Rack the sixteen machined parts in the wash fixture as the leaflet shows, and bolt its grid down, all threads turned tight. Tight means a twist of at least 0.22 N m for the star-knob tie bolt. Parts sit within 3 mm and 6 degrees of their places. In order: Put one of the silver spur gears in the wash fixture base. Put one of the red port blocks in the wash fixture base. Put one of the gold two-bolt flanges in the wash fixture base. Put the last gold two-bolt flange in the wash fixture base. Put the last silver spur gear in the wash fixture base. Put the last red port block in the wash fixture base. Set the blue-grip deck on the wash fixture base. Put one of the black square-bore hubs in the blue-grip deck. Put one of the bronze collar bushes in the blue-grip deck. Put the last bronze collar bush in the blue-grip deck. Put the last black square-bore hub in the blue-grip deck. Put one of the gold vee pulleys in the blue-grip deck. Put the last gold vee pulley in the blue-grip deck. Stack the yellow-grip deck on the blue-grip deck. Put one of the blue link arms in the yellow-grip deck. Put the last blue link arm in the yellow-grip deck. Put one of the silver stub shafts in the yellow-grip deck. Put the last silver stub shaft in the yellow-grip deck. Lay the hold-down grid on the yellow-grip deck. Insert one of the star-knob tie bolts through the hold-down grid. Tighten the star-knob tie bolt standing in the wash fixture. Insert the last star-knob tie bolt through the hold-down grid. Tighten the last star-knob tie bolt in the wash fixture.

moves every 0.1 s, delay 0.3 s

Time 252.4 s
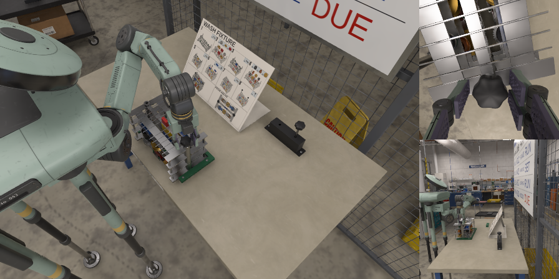C555 R480698388500600500586500551048e434656463

R500500500500443500500e503503501
R500500500500444500500e500501500
R500500500500443500500e499500500
R500500500500442500500e498498500
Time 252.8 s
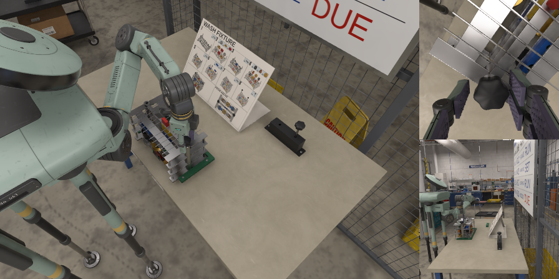C555 R480698388500600500517500599048e434655463

R500500500499443500500e499500500
R500500500500443500500e502503502
R500500500500446500500e500500500
R500500500500466500500e498498499
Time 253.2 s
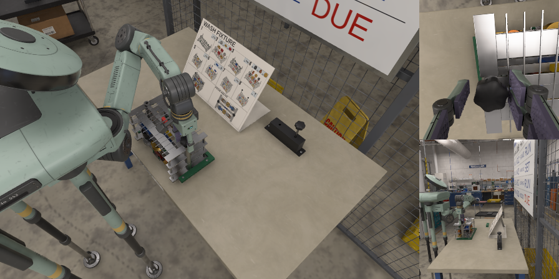C555 R480698388500600500435500576048e434655463

R500500500500487500500
hold
hold
R500500500500501500477
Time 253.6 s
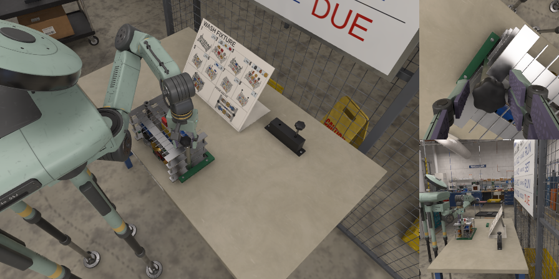C555 R480698388500600500403500522048e433655463

hold
hold
hold
hold
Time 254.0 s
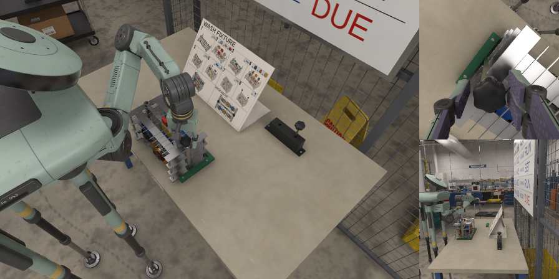C555 R480698388500600500402500522043e433655463

hold
R500500500500503500500
R500500500500522500500
R500500500500544500500
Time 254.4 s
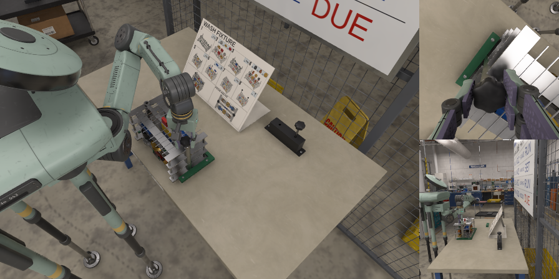C555 R480698388500600500402500522034e433655463

R501500500500554500500e527528506
R501500500500557500500e513513502
R501500499500558500500e505505501
R502500499500558500500e501500500
